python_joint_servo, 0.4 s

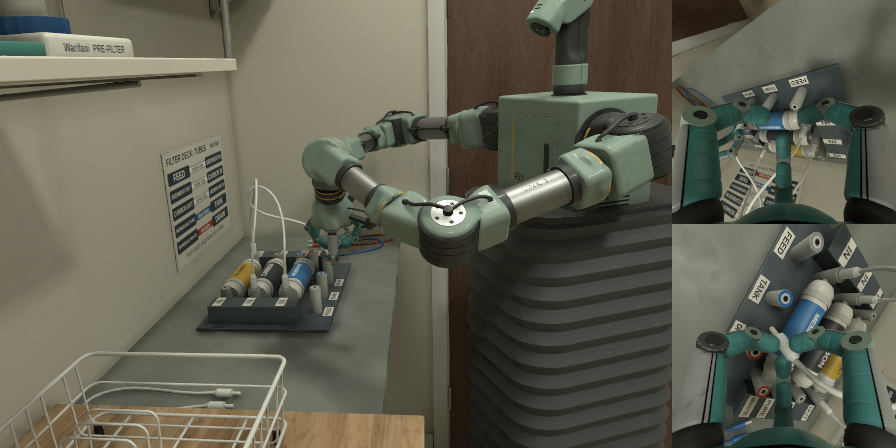R joints 80 72 -89 117 99 -65 81, 487 -307 125, 36 32 -88, 91 -33 25, 13, tips 0 -14 131, 13 7 131, -14 7 130. L joints 72 4 -59 79 -137 115 102, 504 -105 174, -13 -41 -90, 28 86 -43, 32, tips 0 24 133, 21 -13 132, -21 -13 133. Torso joints 444. Base. Camera 777 1004 552, -23 -93 -27, -96 26 -6
right.servo_j([1.405, 1.254, -1.550, 2.036, 1.731, -1.139, 1.406])
right.gripper.move(0.013)
right.move_thumb(0.000, -0.014, 0.131)
right.move_index(0.013, 0.007, 0.131)
right.move_middle(-0.014, 0.007, 0.130)
left.servo_j([1.259, 0.073, -1.036, 1.381, -2.383, 2.011, 1.786])
left.gripper.move(0.032)
left.move_thumb(0.000, 0.024, 0.133)
left.move_index(0.021, -0.013, 0.132)
left.move_middle(-0.021, -0.013, 0.133)
torso.move(0.444)
base.move(0.000, 0.000, 0.000)

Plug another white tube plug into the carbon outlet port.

right.servo_j([1.378, 1.300, -1.479, 1.821, 1.788, -1.074, 0.779])
right.gripper.move(0.000)
right.move_index(0.002, 0.006, 0.124)
right.move_middle(-0.003, 0.006, 0.123)
left.move_index(0.021, -0.012, 0.132)
left.move_middle(-0.021, -0.012, 0.133)
